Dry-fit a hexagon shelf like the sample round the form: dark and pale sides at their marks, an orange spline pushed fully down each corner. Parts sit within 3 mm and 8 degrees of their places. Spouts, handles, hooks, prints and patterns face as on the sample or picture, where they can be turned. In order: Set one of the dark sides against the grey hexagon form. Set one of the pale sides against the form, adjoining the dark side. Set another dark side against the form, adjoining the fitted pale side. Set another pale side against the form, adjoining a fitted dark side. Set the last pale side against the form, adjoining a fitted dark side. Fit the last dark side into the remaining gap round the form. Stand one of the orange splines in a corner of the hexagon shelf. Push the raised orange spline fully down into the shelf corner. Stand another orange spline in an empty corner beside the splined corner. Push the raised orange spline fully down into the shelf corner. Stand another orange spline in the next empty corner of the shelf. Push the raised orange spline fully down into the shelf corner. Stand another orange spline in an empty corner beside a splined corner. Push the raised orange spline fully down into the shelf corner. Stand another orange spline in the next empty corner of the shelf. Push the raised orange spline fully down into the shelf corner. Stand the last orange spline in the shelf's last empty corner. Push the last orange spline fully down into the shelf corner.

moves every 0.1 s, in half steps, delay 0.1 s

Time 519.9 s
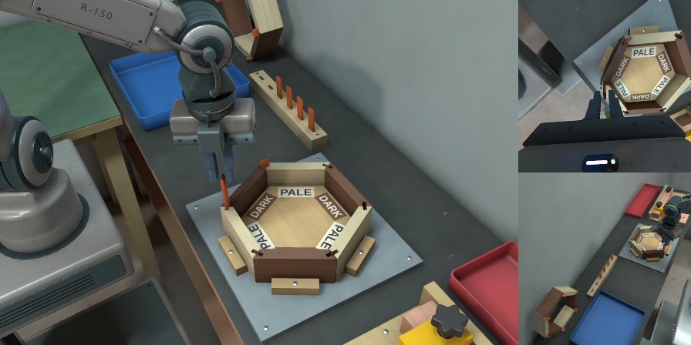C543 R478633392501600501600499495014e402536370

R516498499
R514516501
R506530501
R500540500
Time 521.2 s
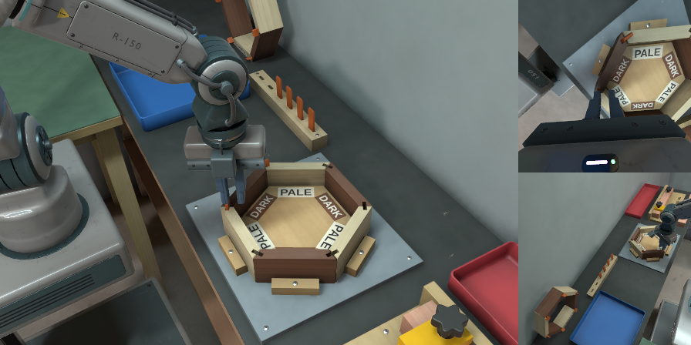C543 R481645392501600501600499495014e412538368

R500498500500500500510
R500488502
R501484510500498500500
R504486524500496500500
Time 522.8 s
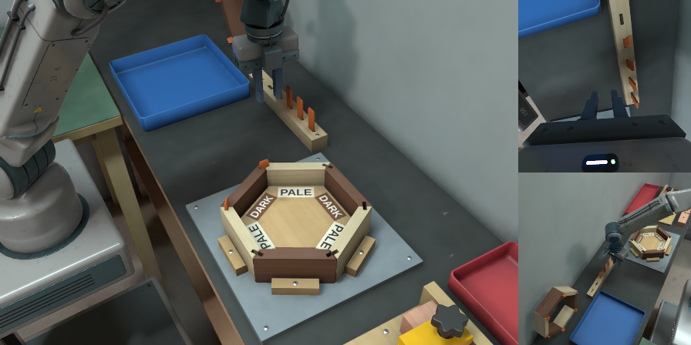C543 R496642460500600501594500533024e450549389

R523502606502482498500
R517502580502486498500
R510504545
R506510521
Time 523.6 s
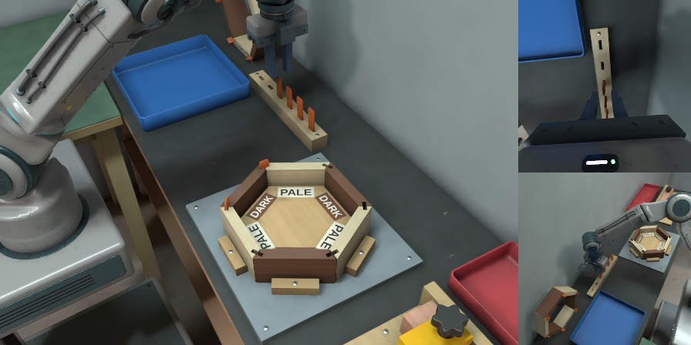C543 R501644481500600501590500545024e464560405

hold
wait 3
R498502502
R496508502
R498518502
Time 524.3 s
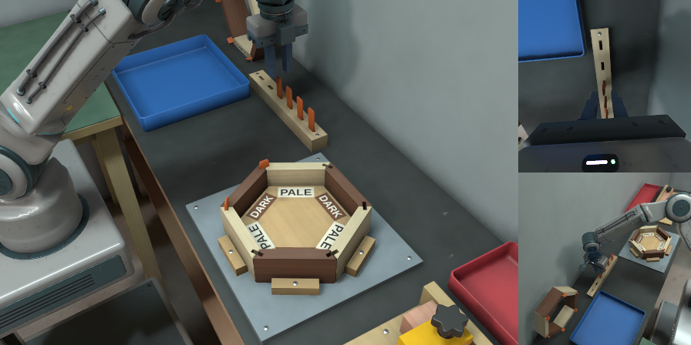C543 R501644481500600501589500545024e464560405

R498524500
R500522500
R500514500
hold
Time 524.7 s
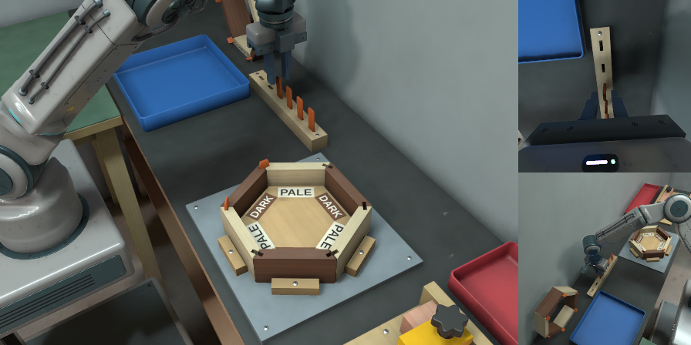C543 R501648482500600501589500545024e465562406

R500502500
R500500498500500500476
hold
R500500500
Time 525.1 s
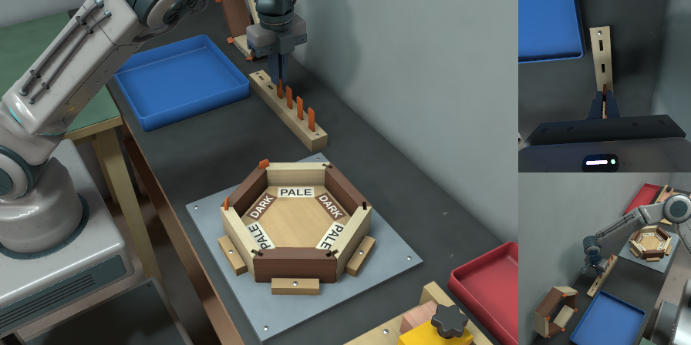C543 R501649481500600501589500545006e465562406

hold
hold
hold
R500490500
R500476500
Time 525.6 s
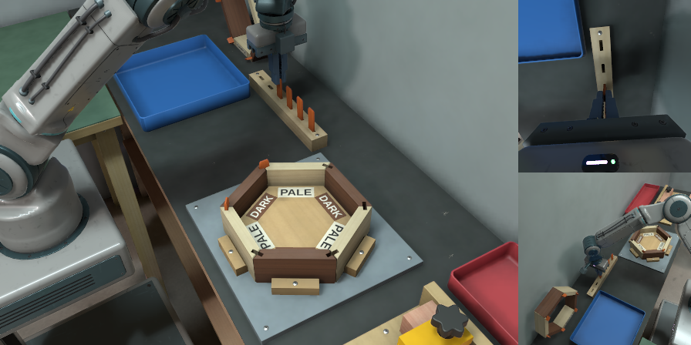C543 R501649481500600501589500545004e465562406

R500448500
R500424500
R500412498
R501420492
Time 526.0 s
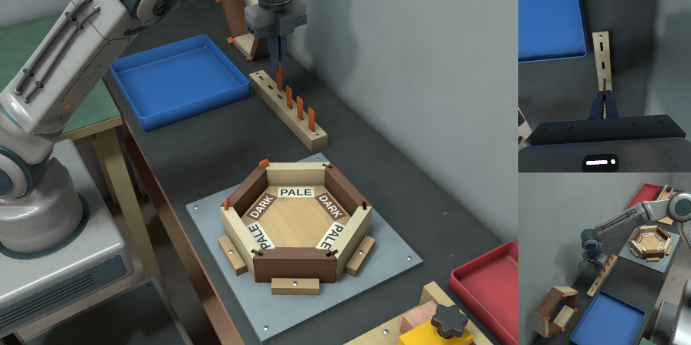C543 R501637481500600501589500545004e462559405

R498446472500498500500
R494474447500494500500
R491490415500490500500
R489498389500486500500
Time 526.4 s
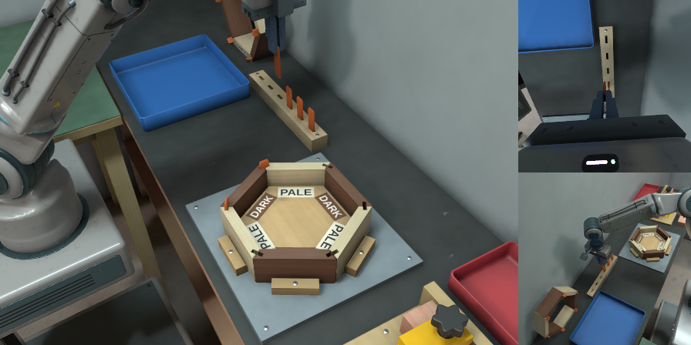C543 R500627476500600501588499547004e457553400

R487500374500484500500
R487500372500482502500
R487500372500482502500e443484415
R487500370498484500500e441490417
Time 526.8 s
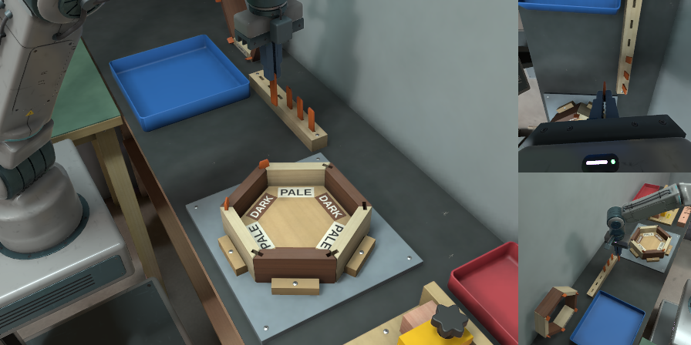C543 R498627448500600501581499558004e446547383

R487498370498484500500
R487500370500484500500
R487500370500482502500
R487500370498482502500e442514425
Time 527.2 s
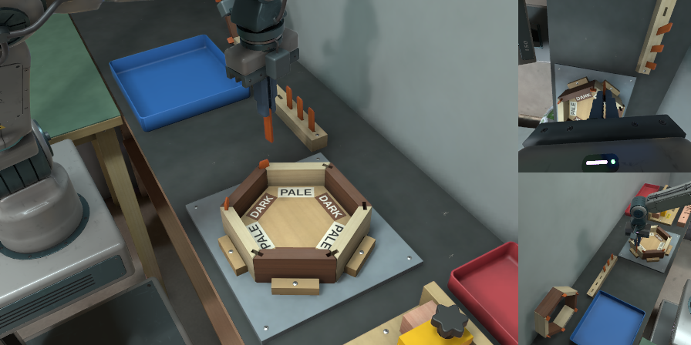C543 R495627421501600501573498568004e433546366

R487500372498484500500e444520425
R487502370500484500500
R487500370500484500500
R487500374498484500500e447530439
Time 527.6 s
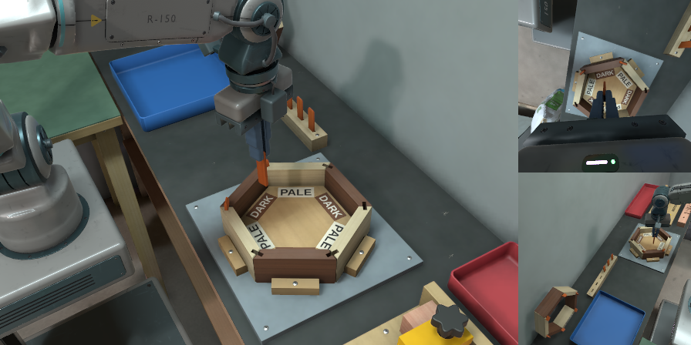C543 R492627394501600501564499577004e420549350

R488500385498484500500
R491502399500486502500
R494506431500492502500
R497510462498496500500
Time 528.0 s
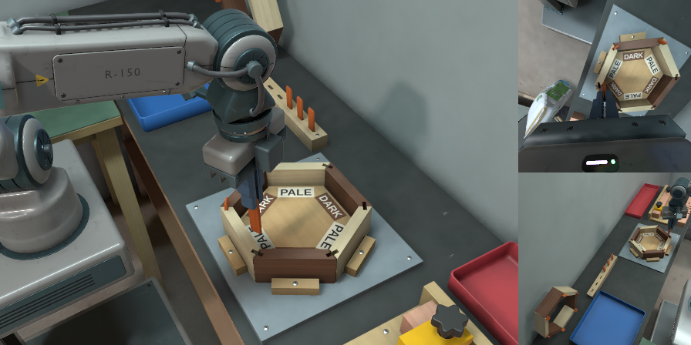C543 R490627371500600501556499583004e410556338

R499514486
R500518496
hold
R500504502
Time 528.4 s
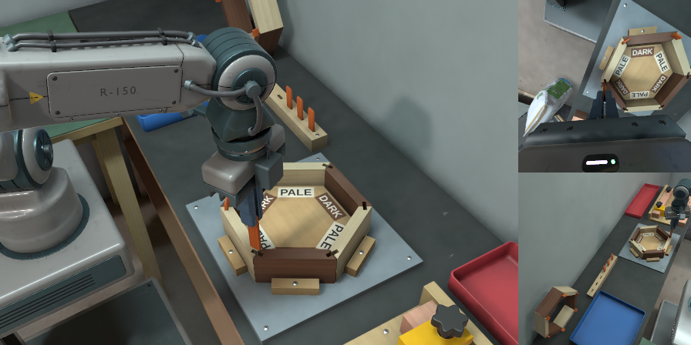C543 R490631368500600500555500584004e408557336

hold
R500500500
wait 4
R502500500500498500500
hold
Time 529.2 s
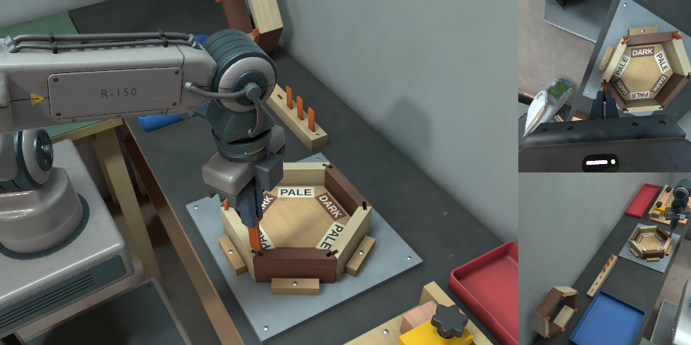C543 R490631368501600500555499584004e409557336

R502506502
R500512502
R500518500e505510490
R500518500
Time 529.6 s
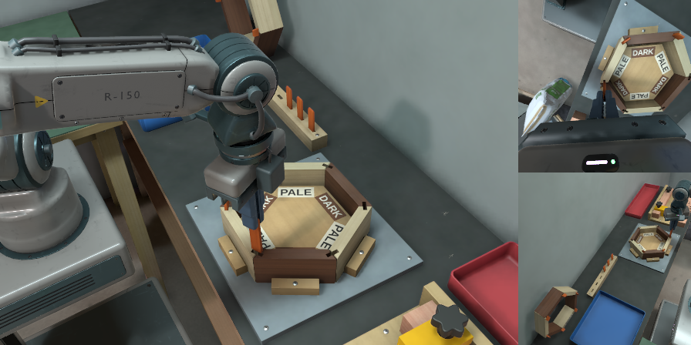C543 R490632368501600500554499584004e409558336

R500514500
R500510500
R500508500
hold
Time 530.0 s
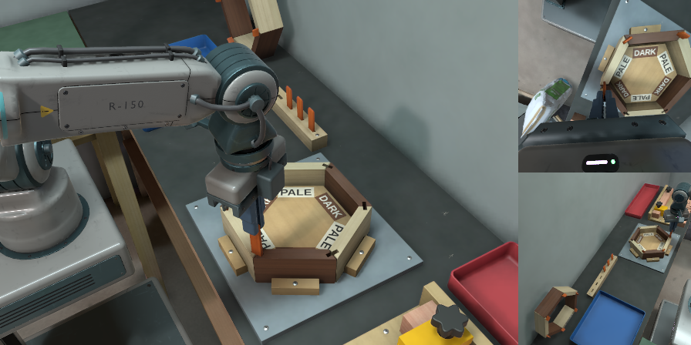C543 R490635368501600500554499584004e410559335

hold
hold
R500500500500500500510
hold
hold
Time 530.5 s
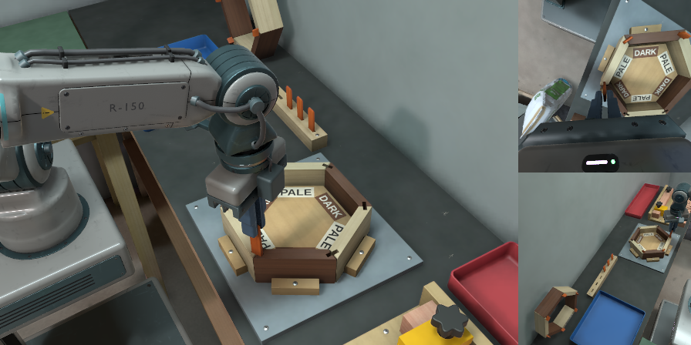C543 R490635368501600500554499584014e410559335

hold
R500496500
R500492500
R502486502
R502482504
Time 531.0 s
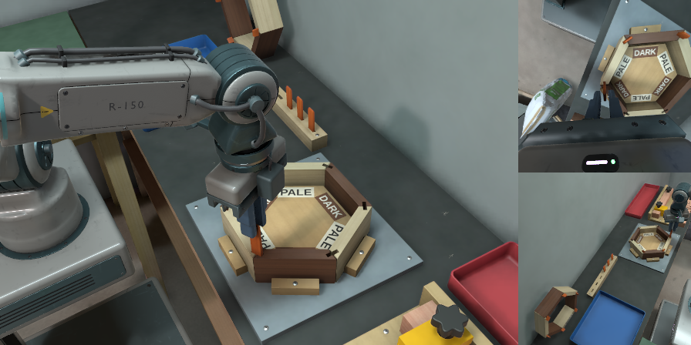C543 R490634368501600500554499584014e410559335

R505484506
R509492511
R509506513
R503522508
